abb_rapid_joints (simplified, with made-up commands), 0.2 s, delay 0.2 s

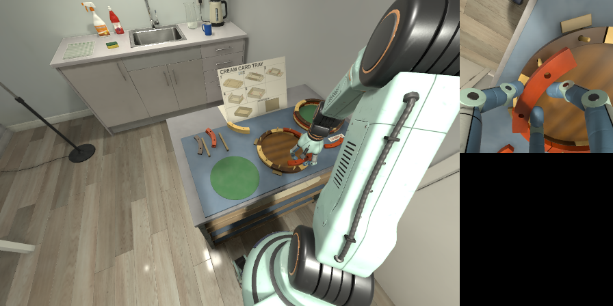R joints 41 24 120 6 32 -47, 313 -274 89, 0 0 -100, 100 1 0, 31, tips 0 -26 146, 19 12 146, -20 12 146. Torso joints 311. Base. Head -22 53. Camera 38 183 696, 56 -23 -80, -37 -93 0
MoveAbsJ [40.6,23.9,120.2,6.2,31.9,-46.7], v10, fine, tool0;
g_MoveTo 31.5;
Set_thumb [0.0,-25.9,146.2];
Set_index [18.9,11.6,145.7];
Set_middle [-19.7,12.2,145.8];
Set_torso [311.4];
Set_base [0.0,0.0,0.0];
Set_head [-22.0,53.0];

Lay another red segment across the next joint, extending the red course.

MoveAbsJ [40.1,23.9,121.0,6.7,31.6,-46.2], v20, fine, tool0;
g_MoveTo 28.2;
Set_thumb [0.0,-24.4,145.7];
Set_index [18.5,10.7,145.4];
Set_middle [-18.8,10.9,145.3];
Set_base [0.0,-0.1,0.0];
